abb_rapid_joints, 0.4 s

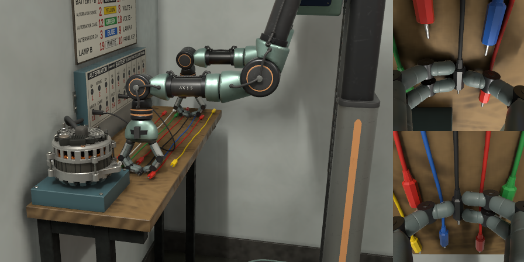R joints 9 3 79 -6 -90 -1, 457 -292 1, -3 -14 -99, 100 0 -3, 8, tips 0 -13 129, 12 12 130, -12 11 131. L joints 9 4 79 -5 -89 -1, 458 301 1, -3 15 -99, -100 1 3, 8, tips 0 13 128, 12 -12 130, -12 -11 130. Torso joints 819. Base. Camera 60 1459 501, 20 -93 -30, -98 -21 1
T_ROB_R: MoveAbsJ [8.8,2.8,79.0,-5.5,-89.5,-0.7], vmax, fine, tool0;
T_ROB_R: g_MoveTo 7.8;
T_ROB_R: Set_thumb [0.0,-13.3,129.1];
T_ROB_R: Set_index [11.5,11.9,130.2];
T_ROB_R: Set_middle [-11.5,11.2,130.5];
T_ROB_L: MoveAbsJ [8.9,3.8,78.6,-5.1,-89.1,-1.2], vmax, fine, tool0;
T_ROB_L: g_MoveTo 8.0;
T_ROB_L: Set_thumb [0.0,13.5,128.2];
T_ROB_L: Set_index [11.5,-12.0,129.6];
T_ROB_L: Set_middle [-11.5,-11.3,129.9];
Set_torso [818.6];
Set_base [0.0,0.0,0.0];

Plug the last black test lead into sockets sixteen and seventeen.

T_ROB_R: MoveAbsJ [8.8,2.8,78.9,-5.6,-89.5,-0.7], vmax, fine, tool0;
T_ROB_R: g_MoveTo 0.0;
T_ROB_R: Set_thumb [0.0,-6.9,125.7];
T_ROB_R: Set_index [11.5,6.3,127.7];
T_ROB_R: Set_middle [-11.5,5.6,128.0];
T_ROB_L: MoveAbsJ [8.9,3.8,78.6,-5.1,-89.0,-1.2], vmax, fine, tool0;
T_ROB_L: g_MoveTo 0.0;
T_ROB_L: Set_thumb [0.0,7.3,124.7];
T_ROB_L: Set_index [11.5,-6.0,127.7];
T_ROB_L: Set_middle [-11.5,-5.4,127.9];
Set_base [-0.1,0.0,0.0];
